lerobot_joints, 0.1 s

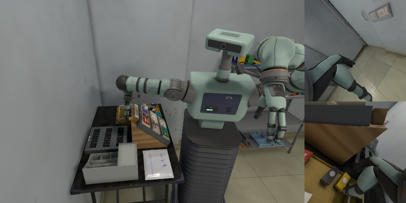R joints -16 94 -123 88 46 117 -38, -135 -565 62, 1 0 -100, 100 -1 1, 55, tips 13 6 105, 18 73 106, 4 73 105. L joints 135 40 -83 74 127 -105 97, 533 -6 503, 0 0 -100, -100 0 0, 81, tips 13 10 103, 18 -89 104, 3 -90 105. Torso joints 222. Base. Camera 956 -258 783, -88 -10 -47, -12 99 1
{"right_j1.pos": -16.2, "right_j2.pos": 93.6, "right_j3.pos": -123.4, "right_j4.pos": 88.4, "right_j5.pos": 45.6, "right_j6.pos": 117.1, "right_j7.pos": -37.6, "right_grip.pos": 68, "right_thumb_x.pos": 12.9, "right_thumb_y.pos": 5.6, "right_thumb_z.pos": 104.7, "right_index_x.pos": 17.7, "right_index_y.pos": 73.3, "right_index_z.pos": 105.6, "right_middle_x.pos": 3.5, "right_middle_y.pos": 73.2, "right_middle_z.pos": 105.3, "left_j1.pos": 135.2, "left_j2.pos": 39.6, "left_j3.pos": -82.5, "left_j4.pos": 73.9, "left_j5.pos": 127.1, "left_j6.pos": -104.8, "left_j7.pos": 97.0, "left_grip.pos": 100, "left_thumb_x.pos": 12.7, "left_thumb_y.pos": 10.3, "left_thumb_z.pos": 103.3, "left_index_x.pos": 17.8, "left_index_y.pos": -89.0, "left_index_z.pos": 104.3, "left_middle_x.pos": 3.4, "left_middle_y.pos": -89.5, "left_middle_z.pos": 105.3, "t1.pos": 221.8, "forward.pos": 0.0, "left.pos": 0.0, "turn_left.pos": 0.0}

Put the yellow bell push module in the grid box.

{"right_j1.pos": -16.5, "right_j2.pos": 91.2, "right_j3.pos": -123.1, "right_j4.pos": 88.6, "right_j5.pos": 48.8, "right_j6.pos": 116.3, "right_j7.pos": -37.2, "right_grip.pos": 69, "right_thumb_x.pos": 12.8, "right_thumb_y.pos": 4.8, "right_thumb_z.pos": 104.6, "right_index_x.pos": 17.7, "right_index_y.pos": 73.8, "right_index_z.pos": 105.6, "right_middle_x.pos": 3.5, "right_middle_y.pos": 73.5, "right_middle_z.pos": 105.3, "left_j1.pos": 135.2, "left_j2.pos": 39.5, "left_j3.pos": -82.5, "left_j4.pos": 73.8, "left_j5.pos": 127.1, "left_j6.pos": -104.8, "left_j7.pos": 96.9, "left_grip.pos": 100, "left_thumb_x.pos": 12.7, "left_thumb_y.pos": 10.3, "left_thumb_z.pos": 103.3, "left_index_x.pos": 17.8, "left_index_y.pos": -89.0, "left_index_z.pos": 104.3, "left_middle_x.pos": 3.4, "left_middle_y.pos": -89.5, "left_middle_z.pos": 105.3, "t1.pos": 221.8, "forward.pos": 0.2, "left.pos": -0.1, "turn_left.pos": 0.0}
